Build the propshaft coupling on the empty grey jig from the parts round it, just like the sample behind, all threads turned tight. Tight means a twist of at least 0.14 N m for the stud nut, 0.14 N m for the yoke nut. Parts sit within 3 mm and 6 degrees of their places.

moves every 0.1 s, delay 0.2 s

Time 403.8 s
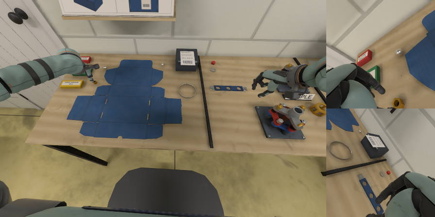C559 R587595325500600500473500596012t513522605i513557605m505537562e631528242 L406627375500600499542499409017t513481604i513441605m506463562e386559288

hold
hold
hold
L501498500
hold
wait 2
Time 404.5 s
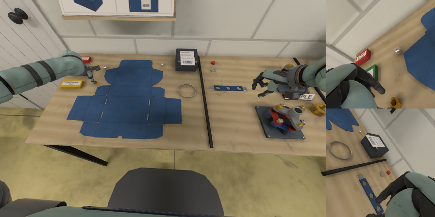C559 R587595325500600500473500596012t513522605i513557605m505537562e631528242 L406627375500600500542500409017t513481604i513441605m506463562e386559289

L500494499500495500500
L500492499500489500500
L501495499500484500500
L501500500501481500500
L501502500501483500500
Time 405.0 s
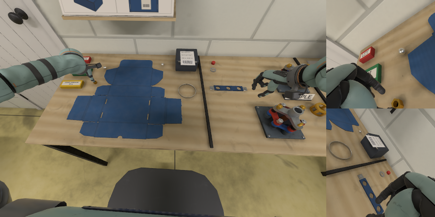C559 R587595325500600500473500596012t513522605i513557605m505537562e631528243 L406625375500600500555500416017t513481604i513441605m506463562e388559290

L501502499500488500500
L500500499500494500500
hold
hold
hold
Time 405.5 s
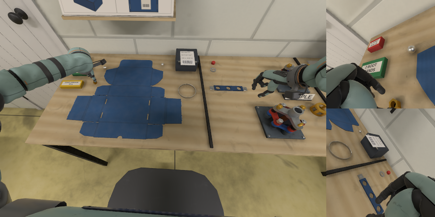C559 R587595325500600500473500596012t513522605i513557605m505537562e631528242 L407626375500600500569500428017t513481604i513441605m506463562e391561293

hold
hold
L499499498
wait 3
L500505499
L500511500
L500512500
